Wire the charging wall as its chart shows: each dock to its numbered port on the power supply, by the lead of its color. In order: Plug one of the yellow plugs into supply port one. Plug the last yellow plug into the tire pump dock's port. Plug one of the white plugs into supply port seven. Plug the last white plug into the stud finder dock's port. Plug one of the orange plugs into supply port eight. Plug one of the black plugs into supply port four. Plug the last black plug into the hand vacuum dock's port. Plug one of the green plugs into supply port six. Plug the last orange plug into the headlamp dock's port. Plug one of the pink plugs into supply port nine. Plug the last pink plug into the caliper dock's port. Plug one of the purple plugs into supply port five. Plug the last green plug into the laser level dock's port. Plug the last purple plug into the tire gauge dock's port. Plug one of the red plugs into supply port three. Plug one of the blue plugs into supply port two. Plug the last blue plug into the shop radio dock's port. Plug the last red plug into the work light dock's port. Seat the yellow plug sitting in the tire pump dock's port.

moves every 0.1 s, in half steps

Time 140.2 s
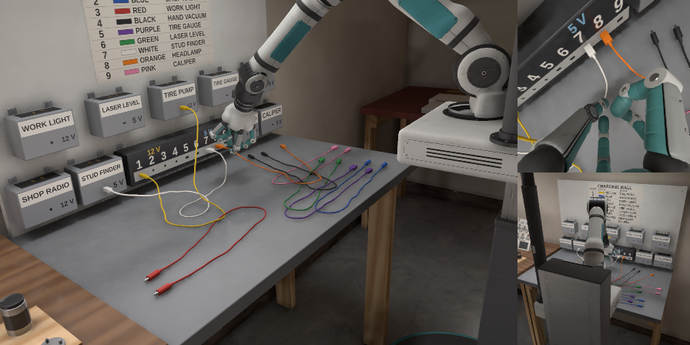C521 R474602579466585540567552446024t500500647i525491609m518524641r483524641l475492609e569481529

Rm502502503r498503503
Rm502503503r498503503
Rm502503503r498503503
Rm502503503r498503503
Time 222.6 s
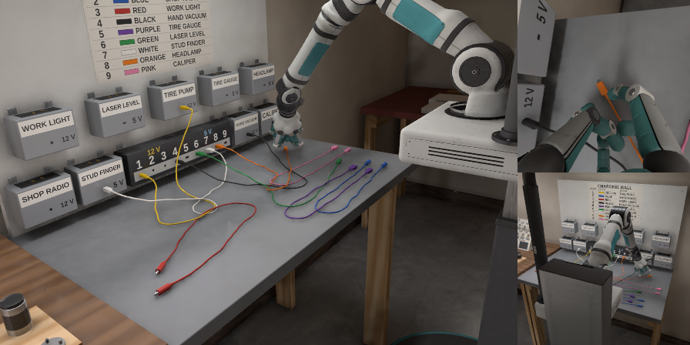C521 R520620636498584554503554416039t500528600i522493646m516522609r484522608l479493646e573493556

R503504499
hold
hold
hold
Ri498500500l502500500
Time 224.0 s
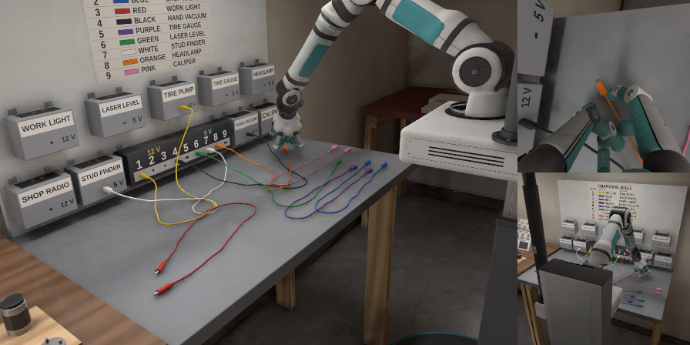C521 R520622636498584554503555416039t500528600i520494646m516522609r484522608l480493646e573494556

R501518522499506502500
R503524522499504502500
R503524516500504500500
R501522509
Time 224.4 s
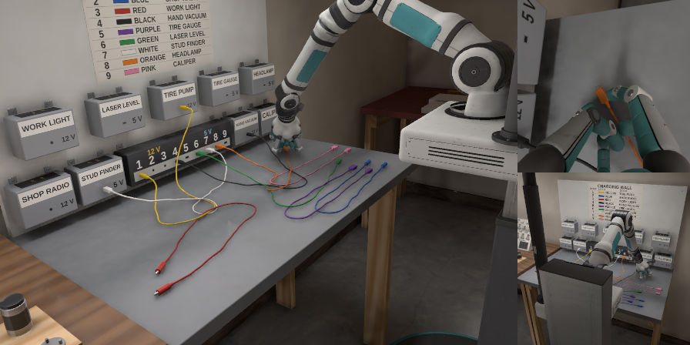C521 R520627640500584554500554416039t500528600i520494646m516522609r484522608l480493646e572499559

R501518503
R502510501
hold
hold
hold
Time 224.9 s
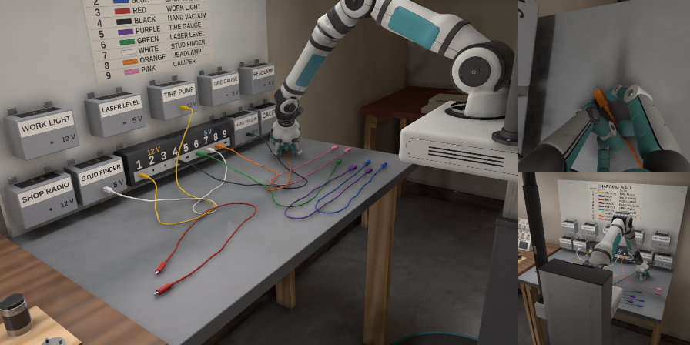C521 R520630641500584554500554416039t500528600i520494646m516522609r484522608l480493646e571502560

R503498499i494502500l506502500
Ri493502499l507503499
Ri492503498l508503498
Ri490503496l509503496
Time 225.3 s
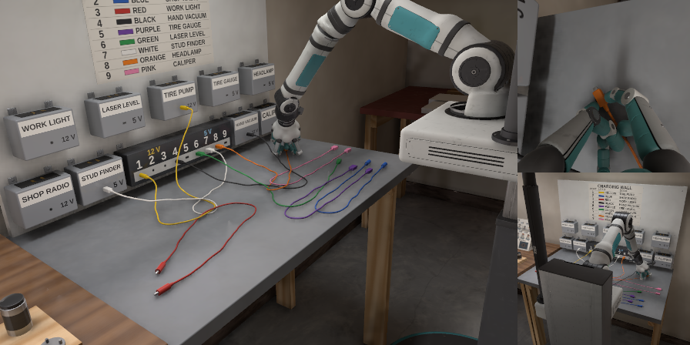C521 R520630641500584554500554416039t500528600i515495646m516522609r484522608l485495646e571501560

Ri490503496l510503496
Ri490503495l510502495
Ri491502495
hold
hold
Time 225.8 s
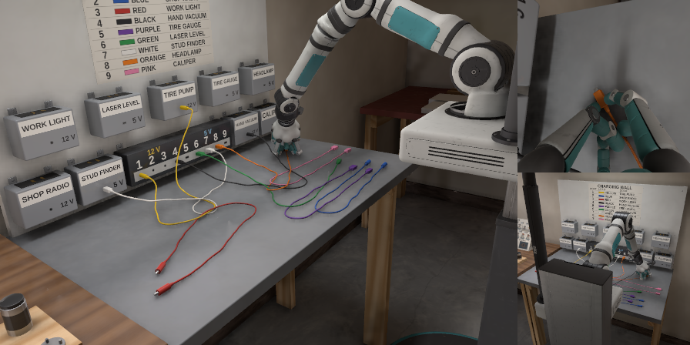C521 R520629641500584554500554416039t500528600i513497646m516522609r484522608l487497646e571501560

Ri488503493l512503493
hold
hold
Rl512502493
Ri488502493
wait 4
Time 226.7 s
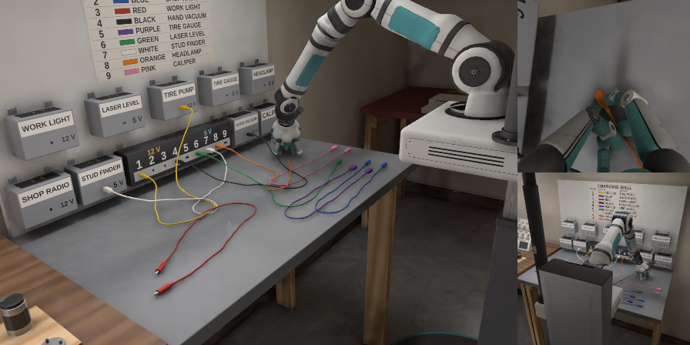C521 R520629641500584554500554416039t500528600i513498645m516522609r484522608l488498645e571501560

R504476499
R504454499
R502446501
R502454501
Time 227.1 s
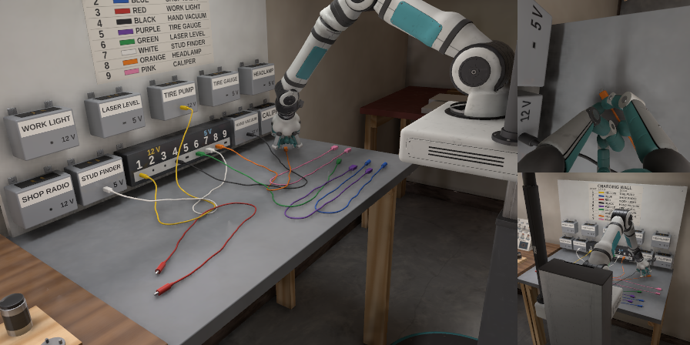C521 R520622641500584554500554416039t500528600i506499642m516522609r484522608l494499642e573496558

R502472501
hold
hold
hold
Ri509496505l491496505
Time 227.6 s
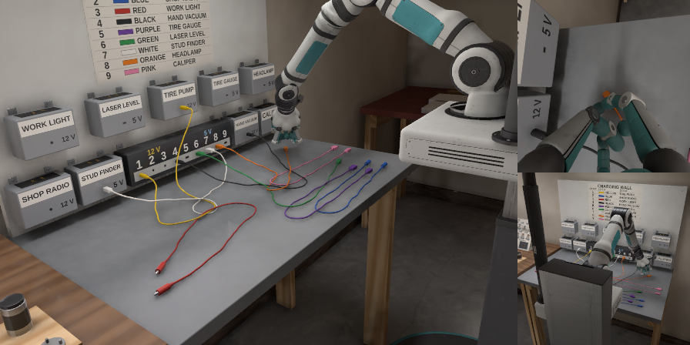C521 R520619641500584554500554416039t500528600i506499642m516522609r484522608l494499642e574494558

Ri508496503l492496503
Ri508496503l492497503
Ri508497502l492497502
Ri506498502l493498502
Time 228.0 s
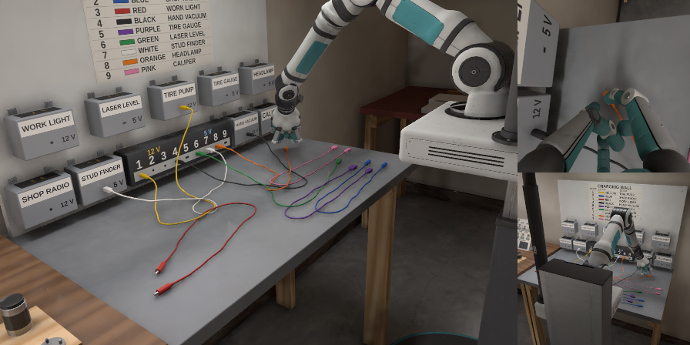C521 R520619641500584554500554416039t500528600i514495645m516522609r484522608l487496645e574494558

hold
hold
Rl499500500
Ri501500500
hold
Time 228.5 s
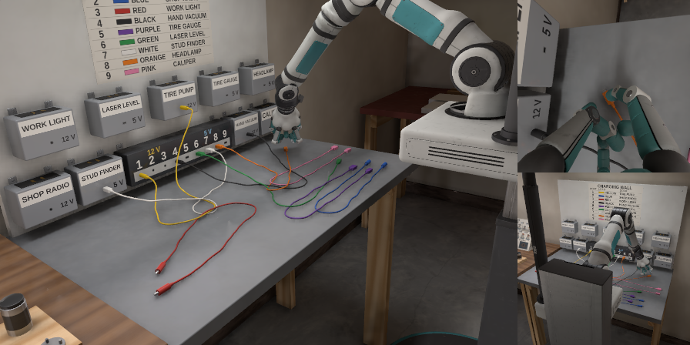C521 R520619641500584554500554416039t500528600i519494647m516522609r484522608l481494647e574494558

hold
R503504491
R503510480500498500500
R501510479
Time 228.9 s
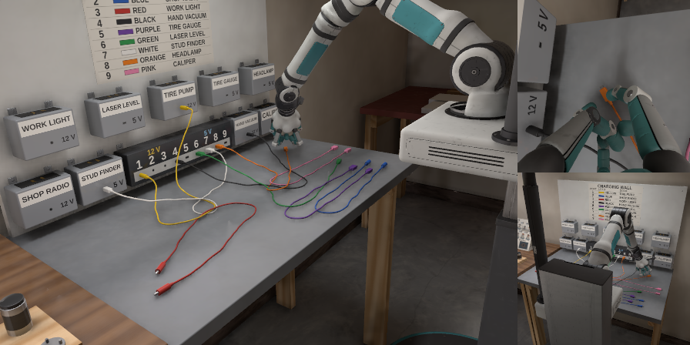C521 R520620639500584554500554416039t500528600i519494647m516522609r484522608l481494647e574494557

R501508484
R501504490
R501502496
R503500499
